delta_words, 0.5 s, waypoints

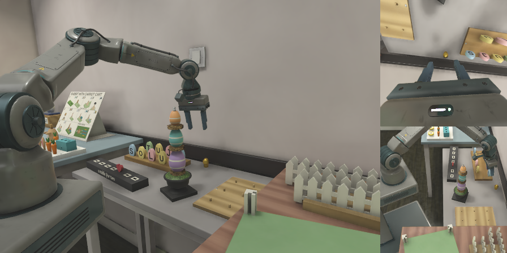R 22 183 940, 13 98 18, -90 4 44, 52. Base. Camera 381, -1 19 98, 100 4 0

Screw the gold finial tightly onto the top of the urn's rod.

R right 34 down 146 away 73 tipnear 11 ccw 8 tipleft 7 B500500500
